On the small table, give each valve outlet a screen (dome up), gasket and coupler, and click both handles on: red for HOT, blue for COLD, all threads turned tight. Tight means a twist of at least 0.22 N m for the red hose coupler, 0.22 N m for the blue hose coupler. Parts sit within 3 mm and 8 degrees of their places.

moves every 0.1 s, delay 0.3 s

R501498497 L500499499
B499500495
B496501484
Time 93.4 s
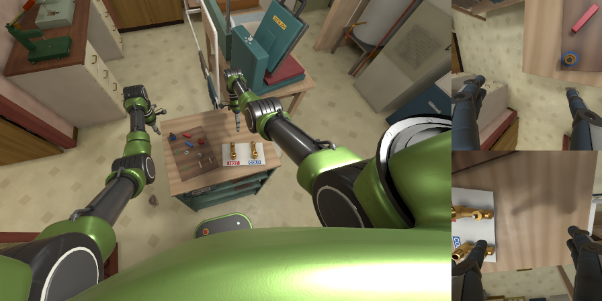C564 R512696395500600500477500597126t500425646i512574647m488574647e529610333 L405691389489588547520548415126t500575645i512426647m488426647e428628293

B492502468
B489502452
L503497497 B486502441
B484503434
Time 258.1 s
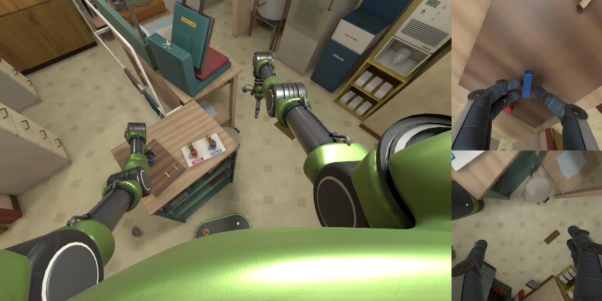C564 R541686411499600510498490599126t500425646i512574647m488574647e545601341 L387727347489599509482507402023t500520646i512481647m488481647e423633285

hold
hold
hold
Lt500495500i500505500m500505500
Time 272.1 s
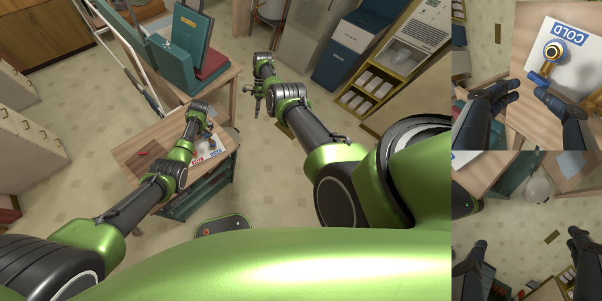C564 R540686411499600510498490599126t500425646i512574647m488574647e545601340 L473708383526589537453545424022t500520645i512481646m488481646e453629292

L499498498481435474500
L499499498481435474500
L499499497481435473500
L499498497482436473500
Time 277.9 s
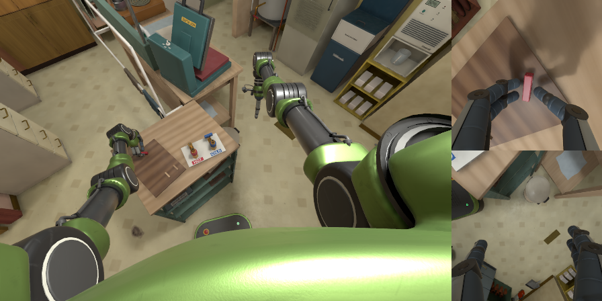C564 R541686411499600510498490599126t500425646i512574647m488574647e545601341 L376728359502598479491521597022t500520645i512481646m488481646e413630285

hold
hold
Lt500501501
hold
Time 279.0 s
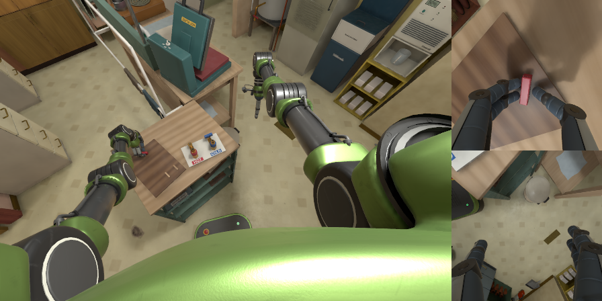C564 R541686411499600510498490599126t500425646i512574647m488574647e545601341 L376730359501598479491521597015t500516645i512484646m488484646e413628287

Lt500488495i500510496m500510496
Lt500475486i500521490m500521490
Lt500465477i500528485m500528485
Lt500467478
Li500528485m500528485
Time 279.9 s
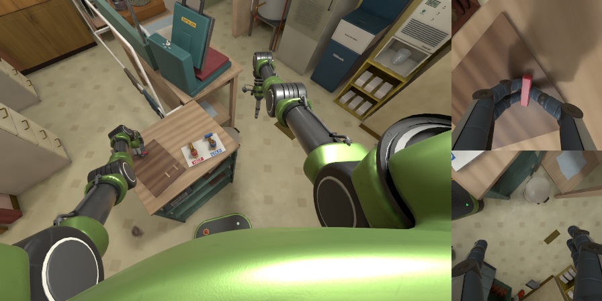C564 R541686411499600510498490599126t500425646i512574647m488574647e545601341 L376730359502598479491521597007t500511643i512487646m488487646e413628287

hold
L501497498
L502497497
hold
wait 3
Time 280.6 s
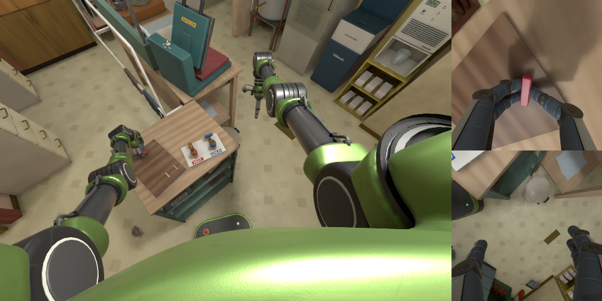C564 R541686411499600510498490599126t500425646i512574647m488574647e545601341 L377730359502598479491521597007t500511643i512487646m488487646e413629286

Lt500476486i500522489m500522489
Lt500491496i500508497m500508497
Lt500501500i500499500m500499500
Lt500502500i500498500m500498500
Lt500502500i500497500m500497500
hold
Lt500501500
hold
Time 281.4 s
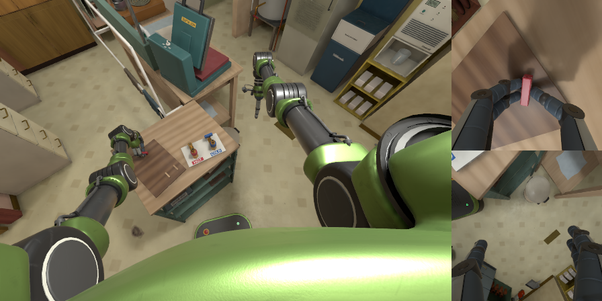C564 R541686411499600510498490599126t500425646i512574647m488574647e545601341 L377730359502598479491521597013t500514644i512484646m488484646e413629286

Lt500503501i500498500m500499500
Lt500504501
Lm500498500
Lt500503501
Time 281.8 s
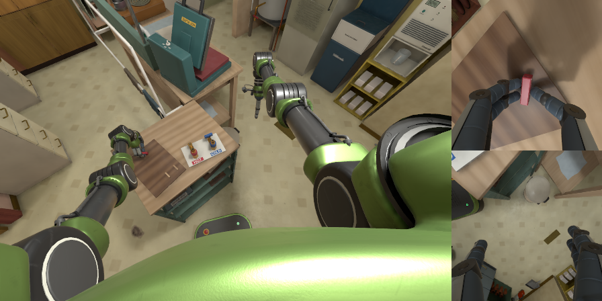C564 R541686411499600510498490599126t500425646i512574647m488574647e545601341 L377730359502598479491521597018t500517644i512482646m488482646e413629286

Lt500502501
L501495499
L501491499t500502501
L500487499
L500484498
L501486497
L501488498
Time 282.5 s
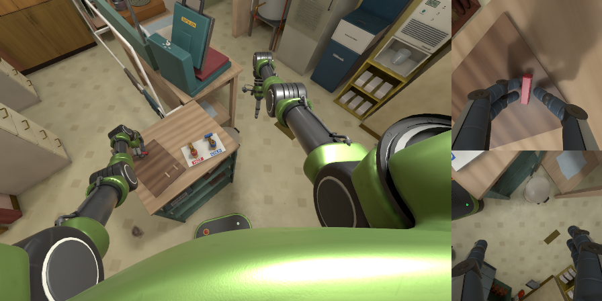C564 R541686411499600510498490599126t500425646i512574647m488574647e545601341 L377729359502598479491521597022t500520645i512481646m488481646e414631285

L501492498
hold
L500496499
hold
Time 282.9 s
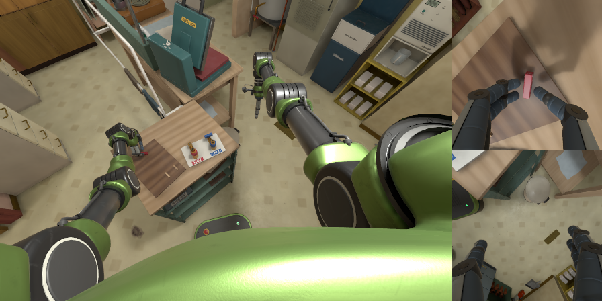C564 R541686411499600510498490599126t500425646i512574647m488574647e545601341 L377725359502598479491521597022t500520646i512481646m488481646e415633282

hold
hold
L501502498
L501506497500501499500
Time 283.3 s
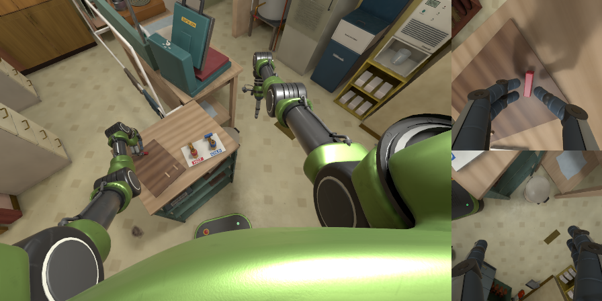C564 R541686411499600510498490599126t500425646i512574647m488574647e545601341 L376724359502598479491521597022t500520646i512481646m488481646e415633282

L501511498
L501513498
L501512498500501500500
L501509498
L501505498
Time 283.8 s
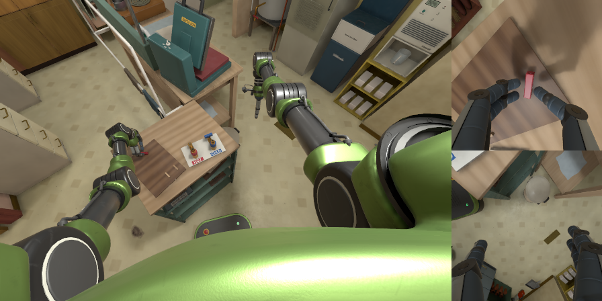C564 R541686411499600510498490599126t500425646i512574647m488574647e545601341 L377726359502598479492521597022t500520646i512481646m488481646e414631284

L501503498
L501501498
hold
hold
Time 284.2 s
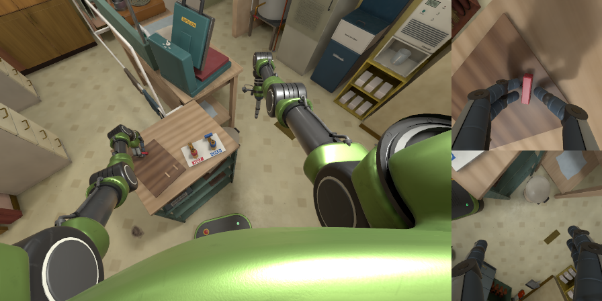C564 R541686411499600510498490599126t500425646i512574647m488574647e545601341 L377729359502598479493521597022t500520646i512481646m488481646e413630286

hold
Lt500497500i500503500m500503500
Lt500496500i500504500m500504500
Lt500496500
Lt500496500i500504500m500504500
Lt500496500i500504500m500504500
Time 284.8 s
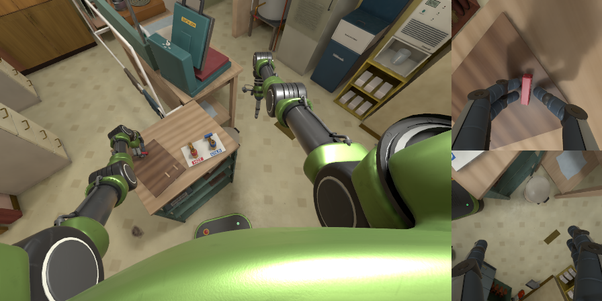C564 R541686411499600510498490599126t500425646i512574647m488574647e545601341 L376730359502598479493521598019t500518645i512482646m488482646e413629286

Lt500501500i500504500
Lt500494498i500505499m500504499
Lt500480490i500515493m500515493
Lt500468480i500524487m500524487
Lt500466477i500527484m500527485
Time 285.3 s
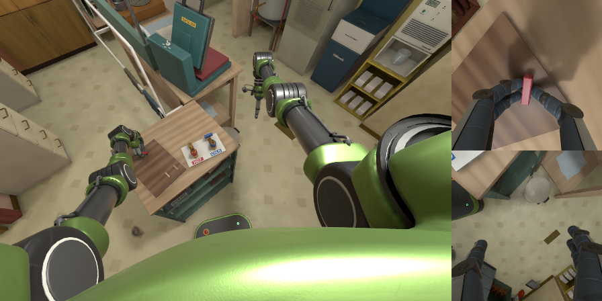C564 R541686411499600510498490599126t500425646i512574647m488574647e545601341 L377730359502598479493521597012t500515645i512487647m488486647e413629286

Lt500467478i500528485m500527486
Lt500468480
Lt500469480
hold
